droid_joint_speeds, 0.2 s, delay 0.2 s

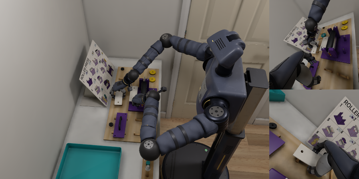R joints 83 32 -112 84 48 -43 68, 634 -134 860, -1 0 -100, 98 17 -1, 46, tips 15 15 124, 23 76 125, 6 76 125, -10 40 61, -21 40 55. L joints 80 38 -90 125 50 -66 55, 447 25 986, 1 0 -100, -78 62 -1, 46, tips 15 -16 124, 24 -77 125, 6 -77 125, -10 -40 66, -21 -40 59. Torso joints 736. Base. Camera 293 947 2147, 14 -67 -73, -98 -20 0

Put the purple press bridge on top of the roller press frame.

[0.46, 0.12, -0.33, 0.00, 1.59, 0.52, -2.09, 0.68, 0.000, 0.000, 0.000, 0.000, 0.000, 0.000, 0.000, 0.000, 0.000, 0.000, 0.002, -0.008, -0.004, 0.002, -0.007, -0.02, 0.00, 0.01, -0.01, -0.01, 0.00, -0.01, 0.52, 0.000, 0.000, 0.000, 0.000, 0.000, 0.000, 0.000, 0.000, 0.000, 0.000, 0.000, 0.000, 0.000, 0.000, 0.000, 0.004, 0.000, 0.000, 0.00]
